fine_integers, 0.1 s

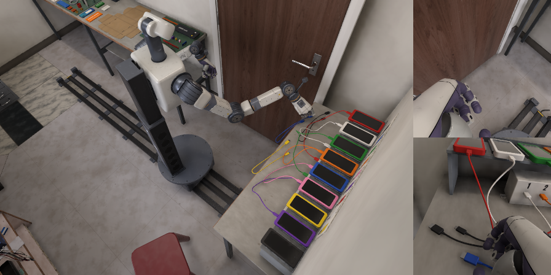R 647 -541 829, 45 -7 -89, -14 -99 1, 16, tips 17 25 107, 17 69 108, 6 44 74, -10 40 66, -21 39 60. L 365 63 841, -51 -44 -74, -86 21 46, 14, tips 17 -26 106, 17 -67 108, 7 -43 74, -10 -40 66, -21 -39 60. Base. Camera -317 -1032 2104, 26 48 -84, 79 -60 -10
64667,-54130,82872,30121,-2066,7225,1589,1713,2540,10666,1696,6905,10778,576,4354,7426,-989,4030,6592,-2145,3942,5951,36503,6341,84135,16233,-17764,-229,1409,1710,-2620,10623,1717,-6734,10784,655,-4323,7443,-968,-3987,6588,-2135,-3885,5973,0,0,0

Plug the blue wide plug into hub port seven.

64860,-54517,82102,30099,-2198,7216,1609,1715,2569,10669,1674,6903,10767,570,4358,7440,-994,4114,6605,-2123,3944,5963,36500,6326,84131,16233,-17763,-233,1451,1711,-2555,10678,1706,-6721,10785,655,-4327,7456,-974,-3987,6594,-2080,-3882,5905,2,-2,0
